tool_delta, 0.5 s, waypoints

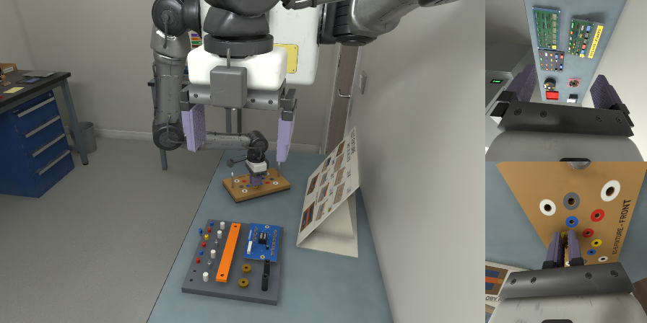R 52 728 1111, -1 100 0, -35 0 94, 11. L -4 173 351, 0 100 0, 97 0 -24, 94. Base. Camera 779, 0 50 87, 100 0 0

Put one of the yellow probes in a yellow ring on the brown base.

R500500509500500500510 L500500500 B500500500
